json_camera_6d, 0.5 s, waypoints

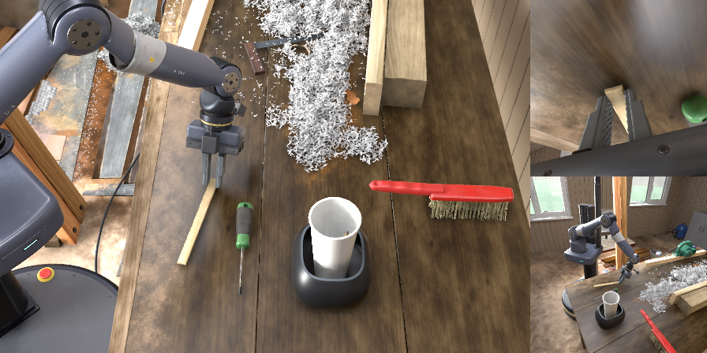R -110 7 1489, -9 91 41, 97 17 -18, 17. Camera 1165, -3 -64 -77
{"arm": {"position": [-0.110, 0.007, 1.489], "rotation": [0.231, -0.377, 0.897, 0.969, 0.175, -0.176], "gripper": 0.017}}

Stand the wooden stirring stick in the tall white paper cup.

{"arm": {"position": [-0.092, -0.035, 1.410], "rotation": [0.294, -0.497, 0.817, 0.953, 0.220, -0.209], "gripper": 0.000}}
